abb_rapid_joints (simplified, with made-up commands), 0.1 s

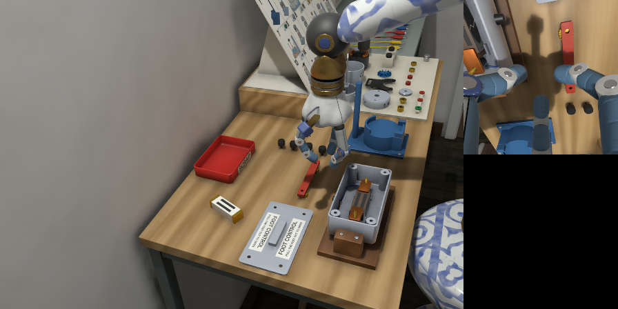R joints -30 2 -24 114 1 64 45, 410 41 98, -1 0 -100, 77 -64 -1, 32, tips 0 -25 146, 21 12 146, -20 12 146. Torso joints 414. Base. Camera 235 748 638, 39 -71 -59, -90 -42 -10
MoveAbsJ [-30.2,2.5,-24.3,114.0,1.2,64.4,44.8], v10, fine, tool0;
g_MoveTo 32.2;
Set_thumb [0.0,-24.6,146.4];
Set_index [20.5,12.0,146.2];
Set_middle [-20.4,12.5,146.0];
Set_torso [414.5];
Set_base [0.0,0.0,0.0];

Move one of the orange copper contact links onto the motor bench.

MoveAbsJ [-32.3,-4.3,-21.7,118.6,-1.3,66.0,71.2], v300, fine, tool0;
g_MoveTo 32.9;
Set_thumb [0.0,-23.9,146.4];
Set_index [20.8,11.9,146.1];
Set_middle [-20.7,12.3,146.2];
Set_base [0.0,0.1,0.0];
